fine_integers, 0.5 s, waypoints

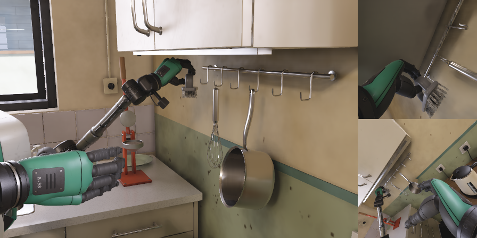R 283 -244 1313, 36 93 -9, 93 -37 -5, 96, tips 15 -12 123, 21 106 124, 4 106 125, -13 107 122, -28 104 102. L 722 280 1395, 84 48 -25, -39 24 -89, 13, tips 15 -33 124, 23 -62 125, 6 -60 126, -10 -43 56, -22 -42 51. Camera 211 -820 1473, 39 90 -18, 92 -40 -1
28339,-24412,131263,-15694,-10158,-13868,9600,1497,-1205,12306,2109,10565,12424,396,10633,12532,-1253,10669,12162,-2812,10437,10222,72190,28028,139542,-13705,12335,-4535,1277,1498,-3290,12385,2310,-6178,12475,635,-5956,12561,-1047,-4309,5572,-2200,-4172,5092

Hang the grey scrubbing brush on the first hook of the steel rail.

28317,-24409,131261,-15693,-10159,-13870,9600,1492,-1200,12307,2113,10562,12425,393,10631,12533,-1256,10666,12164,-2814,10435,10224,72732,27794,139592,-13629,12250,-4423,0,1466,-5192,11746,2179,-5331,12179,572,-4860,12058,-1021,-4278,5570,-2133,-4094,5123
